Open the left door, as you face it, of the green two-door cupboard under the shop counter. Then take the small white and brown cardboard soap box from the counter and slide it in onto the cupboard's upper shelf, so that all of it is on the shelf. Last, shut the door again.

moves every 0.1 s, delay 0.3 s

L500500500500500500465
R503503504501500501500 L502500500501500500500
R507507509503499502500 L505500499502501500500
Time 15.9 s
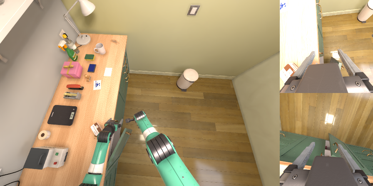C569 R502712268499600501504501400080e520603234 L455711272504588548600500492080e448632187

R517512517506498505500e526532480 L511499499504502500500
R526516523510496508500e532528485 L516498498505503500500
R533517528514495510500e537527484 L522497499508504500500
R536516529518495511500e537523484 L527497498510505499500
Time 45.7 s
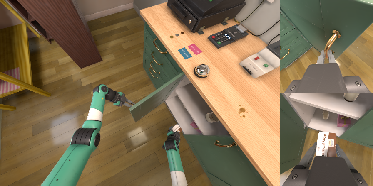C569 R571709250540585532562501421061e549632176 L492672290564575485477501403012e450611241

L496502491499504501500 B509484519
L495502491499504501500 B509484519
L496502492499505501500 B509484520
L496502492499505501500 B509484520
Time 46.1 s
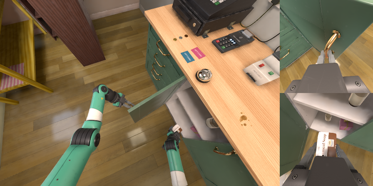C569 R571709250540585532562501421061e549632176 L491672287564575482472501404012e450611241

L496502491499504501500 B509485519
L496502491499504501500 B508485518
L496502492499504501500 B508485518
L496502492499504501500 B508485518
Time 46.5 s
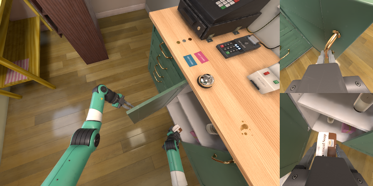C569 R571709250540585532562500421061e549632176 L490672285563575479467501406012e449611241

L496502492499504501500 B508486518
L496502493499504501500 B508487517
L496502493499504501500 B507487516
L495502493499504501500 B507488515
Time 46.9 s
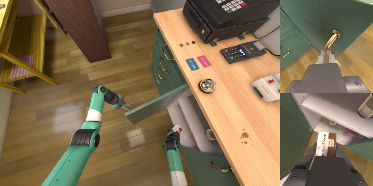C569 R571709250540585532562501421061e549632176 L488672282561575476462501407012e449612240

L496502493499503501500 B506488514
L496502493499503501500 B506489513
L496502494499503501500 B505490512
L497502495 B505492511
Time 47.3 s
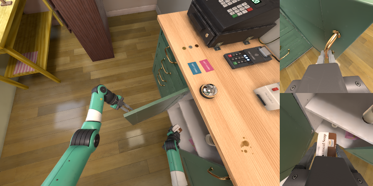C569 R571709250540585532562500421061e549632175 L487672281560575473458501409012e449612240

L497502495499502501500 B504493509
L497502496499502501500 B504493508
L497502496 B503494507
L497502496499501501500 B502495506
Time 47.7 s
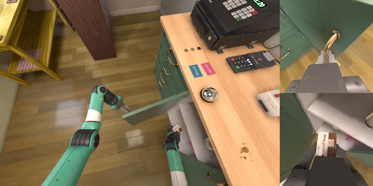C569 R571709250540585532562501421061e548632175 L486672279559575471455501411012e449612240

L498502497499501501500 B502497504
L498502497 B501498503
hold
hold
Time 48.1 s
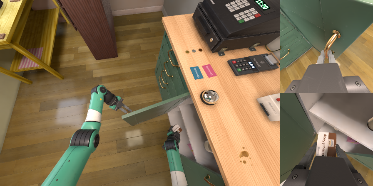C569 R571709250540585532562501421061e548632175 L486672278559575470453501412012e448612240

hold
hold
R505502497500501500500 L499500500500500500500
R512504494500503500500
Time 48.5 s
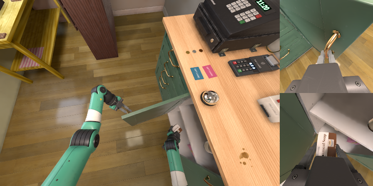C569 R571709250540585532562501421061e548632175 L486672278559575469453501412012e448612240

R524508489500505500500
R534511486500507500500
R543513483500509499500
R547514482500510499500
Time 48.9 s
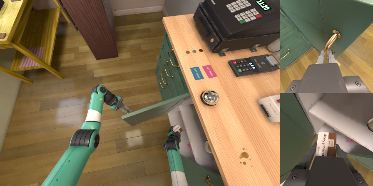C569 R573710249541586532561501420061e548632175 L486672278559575469453501412012e448612240

R549515482500511499500
R550515484500511500500
R550514490500509500500
R550511498500506500500
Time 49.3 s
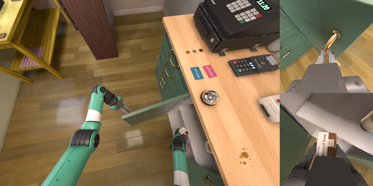C569 R587714244544586528552501415061e547632176 L486672278559575469453501412012e448612240

R550508506
R549505511
R546505513
R541505512
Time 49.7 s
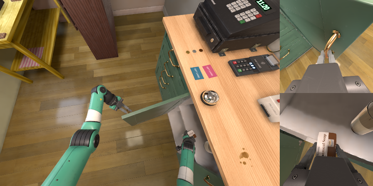C569 R604719241546586524544501410061e551632185 L486672278559575469453501412012e448612240

R529508509
R517509505
R506508502
hold
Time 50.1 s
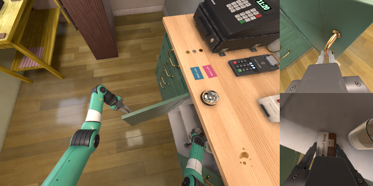C569 R619721245546586523544501410061e561629196 L486672278559575469453501412012e448612240

hold
hold
hold
R497504499500500501519
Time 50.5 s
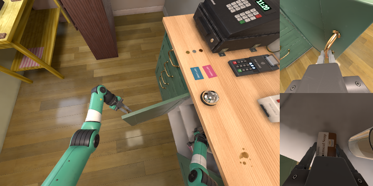C569 R623723246547585523544500410061e564628199 L486672278559575469453501412012e448612240

R497503499
R496503498
R496501498
R493496496
R487492494
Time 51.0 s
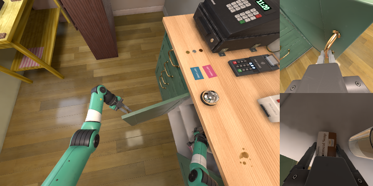C569 R622723246546586523544500410079e564628199 L486672278559575469453501412012e448612240

R479486490
R472484486500501500500
R464486477500503502500
R458491469500506504500
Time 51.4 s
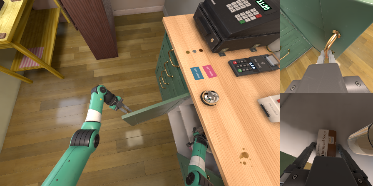C569 R619721244546586523544501410080e559630194 L486672278559575469453501412012e448612240

R454500459500509507500
R455507452499511508500
R459515445498513508500
R465520442497514508500
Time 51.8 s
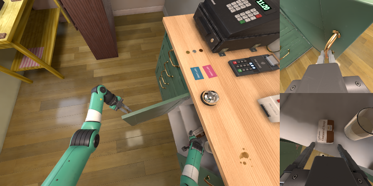C569 R606717235544587520539502408080e548632180 L486672278559575469453501412012e448612240

R472525439495514508500
R477527439494514507500
R483529439494513506500
R486529440493513506500
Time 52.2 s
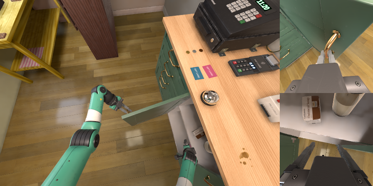C569 R594723216538592511524502403080e540631170 L486672278559575469453501412012e448612240

R490527445494512505500
R493524451494511505500
R495522457495510504500
R497520461495509504500
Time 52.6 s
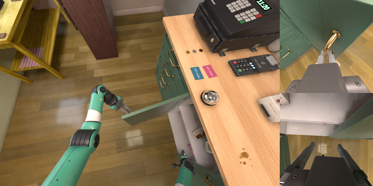C569 R588733196532595500509497400080e535630170 L486672278559575469453501412012e448612240

R498518464496509503500
R498516465496508503500
R498515466496508504500
R498514466496508505500
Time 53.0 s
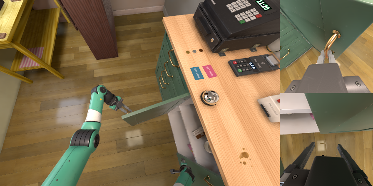C569 R587740183527596492498492400080e537631176 L486672278559575469453501412012e448612240

R499514466497509505500
R498513466498509505500
R498511467498509506500
R498509470499508506500
